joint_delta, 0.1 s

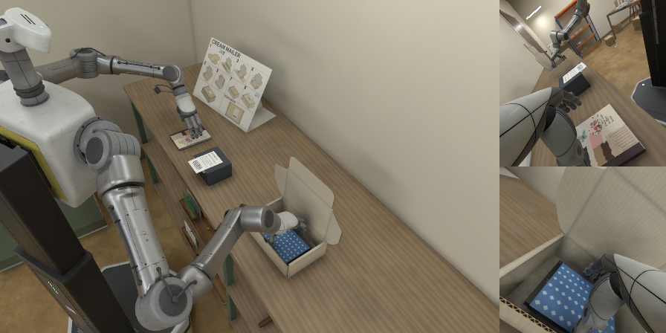R joints -43 50 16 125 27 -50 41, 313 -614 33, 4 -2 -100, 90 -44 5, 104, tips 9 -12 132, 25 111 135, 7 111 135, -11 111 132. L joints 69 32 -73 84 111 -62 -66, 593 -14 62, -2 -4 -100, 48 88 -4, 104, tips 8 18 128, 25 -121 130, 7 -121 131, -11 -121 127. Torso joints 811. Base. Camera -351 -871 1056, 62 36 -70, 50 -87 -1

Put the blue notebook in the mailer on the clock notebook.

R504495494493495505497489t500501500i500501500m500501500r500501500 L500499500498500499500500t500500500i500500499m500500500r500500500 B500500500
